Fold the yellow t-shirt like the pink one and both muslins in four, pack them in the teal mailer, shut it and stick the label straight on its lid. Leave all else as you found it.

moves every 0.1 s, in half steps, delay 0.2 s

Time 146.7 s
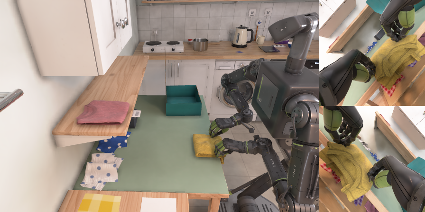C530 R573687492441581498424444467000t514544622i521553625m504553624r487549622l473551609e611639574 L571687457442581508573556460000t514459623i521448625m504447625r487451622l473449610e615667366

R496468501504498507500 L497474497496500507500i500496500r500492500l500495500
R498482501t500499500l500505500 L499488498
R499494498501500502500l500504500 Ll500495500
Ll499496500
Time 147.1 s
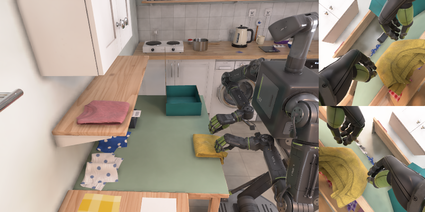C530 R572680492437577499428441464003t515538625i521555625m504555625r487555622l473555609e612636575 L570680457437577505569559457002t515462625i521446626m504445625r487449622l473448610e613666367

hold
R499498498
hold
hold
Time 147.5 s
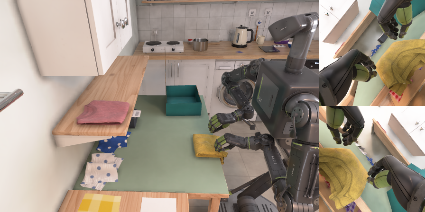C530 R572679492436577500428440464003t515538624i521556625m504556626r487556622l473559609e612636575 L570679457437577505569559457003t515462625i521444625m504444625r487444622l472442610e613666367

hold
L499498498
hold
B496498500
B486494500
B472487500
B460482500
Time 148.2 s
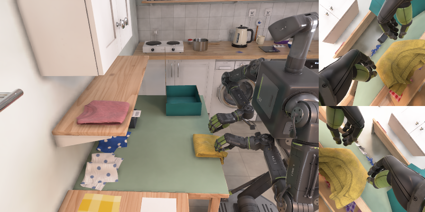C530 R573679492436577500428441464003t515538624i521556625m504556626r487556622l473559609e612636576 L570679457437578505569559457003t515462625i521444625m504444625r487444622l472441610e614666367

B451478500
B447476500
B448476500
B454479500
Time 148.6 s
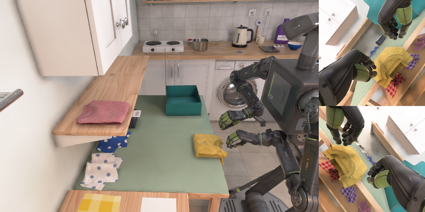C530 R592679500436577500428440464003t515538624i521556625m504556626r487556622l473559609e628637582 L590679464437577505569559457003t515462625i521444625m504444625r487444622l472441610e630666373

R493500498 B464484500
B476489500
B490495500
hold
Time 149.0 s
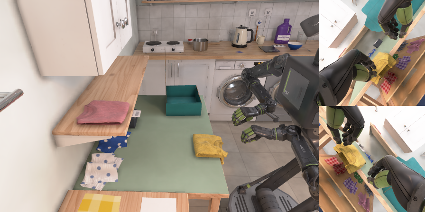C530 R611679508436577499429440464003t515538624i521556625m504556626r487556622l473559609e649637590 L609679472436577505568559457003t515462625i521444625m504444625r487444622l472441610e650666382

hold
hold
hold
hold
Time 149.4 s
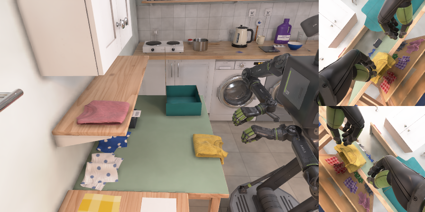C530 R611679508436577500428440464003t515538624i521556625m504556626r487556622l473559609e651637591 L609679472437577505569559458003t515462625i521444625m504444625r487444622l472441610e653666382

hold
hold
hold
R497504495497500503500t500495500i500505500m500505500r500505499l500505500 L497504495505500503500t500504499i500496500m500496500r500496500l500496500
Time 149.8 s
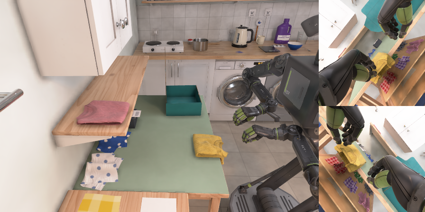C530 R612679508436577499428440464003t515538624i521556625m504556626r487556622l473559609e651636592 L610679473437577505569559457003t515462625i521444625m504444625r487444622l472441610e653666383

R496508493492500508500t500483500i500517500m500512499r500514499l499515500 L495506491510500508500t500516499i500484500m500484500r501489499l500487500
R495508491490498509500t500472500i500526500m500525500r500528500l500521501 L495508489511500509500t500527500i500475501m500478500r500475500l499478501
R495508491490498509500t500466500i500534500m500529501r500533501l500530497 L495508489511500509500t500534500i500467500m500468500r500469501l498471498
R495508491490500509500t500469499i500531499m500533501r501528501l500527494 L495508489510502508500t500532499i500471500m500467500r500474501l499474495
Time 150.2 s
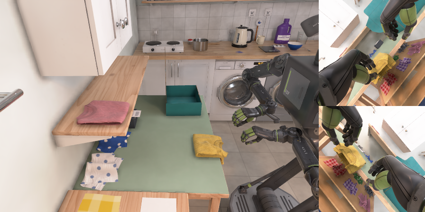C530 R611680507433574497431436467024t515527625i521567625m504564625r487566621l472569610e651637591 L609680472434575509566563460023t515472624i521434625m504434626r488436621l472432610e653666381

R495508491490500509500i500520499m500524500r501519499l500519494 L495508489510502508500r500478499l501482494
R494508491490498509500t500488498m500516498r500511499l500510495 L493508489511500509500t500511499l502489495
R494510491491498511500i500504499m500507499r500508499l500505497 L493508489513500509500i500496499r500492499
R496510493491500511500 L495508489512500507500
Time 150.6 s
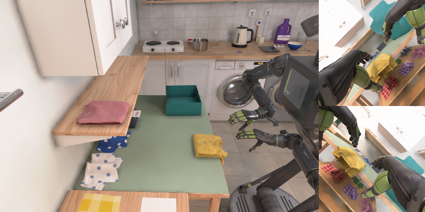C530 R610682505429569491435429471096t515492624i521603625m504602626r488601622l472601604e651640589 L608682470430569515562570465094t515508624i521400626m504398626r487401622l471401605e653663377

R496508493490500509500r500502500 L495508489510500508500
R494508491490498509500 L495510489511500509500
R494508491490498509500 L494508491511502509500
R495510491490500509500 L494508491510502508500
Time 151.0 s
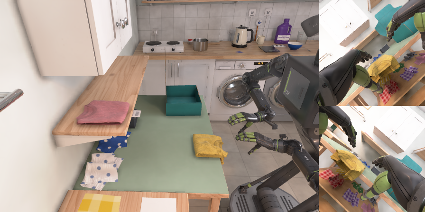C530 R609684504424563485441423476096t515488623i521605624m504607625r488607622l473601604e651642587 L606684468425563521557577471096t515510624i521397625m504397626r487396622l472397603e654662374

R495510491490500509500 L493508489510500508500
R494510493490500509500 L495510489511500509500
R496510493490498509500 L495508489511500509500
R496508493492498508500 L495508491512500507500
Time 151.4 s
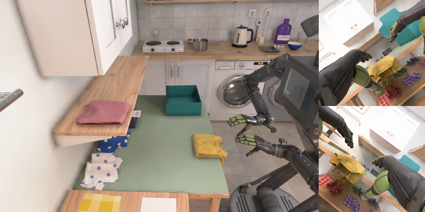C530 R607686502419556480447417482096t515488623i521606624m504607625r488607622l473602604e650646585 L605685466422556526552583477096t515510624i521397625m504397626r487396622l472397603e653661373

R494508491492500508500 L494508491512500507500
R494510491490500509500 L494510491510500508500
R495510491490500509500 L493510489510500508500
R494508491490500509500 L495508491511502509500
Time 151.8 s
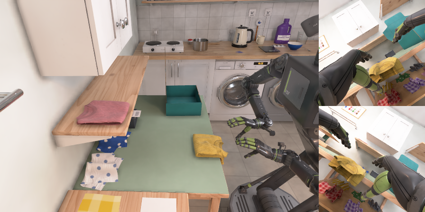C530 R606688500416549476453413488096t515488623i521606624m504607625r488607622l473602604e650649582 L603687465418549531546587485096t515510624i521397625m504397626r487396622l472397603e653661373

R494510491490498509500 L494508491511502509500
R492512492492500510500 L489510491509500510500
R487514491497500511500 L487510491505500511500
R482516488499500513500 L483512490501500512500
